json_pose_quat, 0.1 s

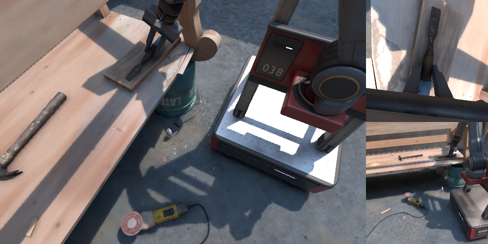R 186 -599 447, 10 -41 -91, -4 -91 41, 28. Camera 687 -200 991, -43 -23 -87, -45 89 -1
{"arm": {"position": [0.186, -0.599, 0.447], "rotation": [0.211, 0.976, -0.008, 0.053], "gripper": 0.028}}

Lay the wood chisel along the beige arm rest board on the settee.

{"arm": {"position": [0.185, -0.598, 0.447], "rotation": [0.211, 0.976, -0.007, 0.052], "gripper": 0.043}}
